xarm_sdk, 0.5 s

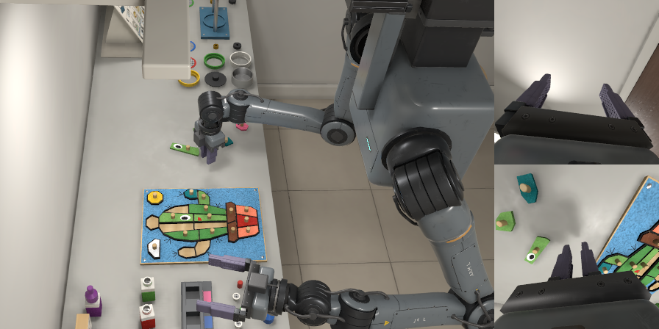R 396 -327 69, 0 0 -100, -51 86 0, 21. L 428 296 399, 97 -26 -3, 26 97 0, 94. Base. Camera 486 907 1470, -11 -65 -75, -99 8 8
right.set_servo_cartesian([396.2, -326.9, 69.5, -180.0, 0.2, -149.1])
right.set_gripper_position(186)
left.set_servo_cartesian([427.8, 295.8, 398.8, -173.7, 88.1, 171.3])
left.set_gripper_position(850)
base.move(0.0, 0.0, 0.0)

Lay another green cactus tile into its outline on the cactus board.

right.set_servo_cartesian([330.0, -453.8, 69.1, -180.1, 0.0, -160.3])
left.set_servo_cartesian([427.7, 295.8, 398.7, -173.7, 88.1, 171.4])
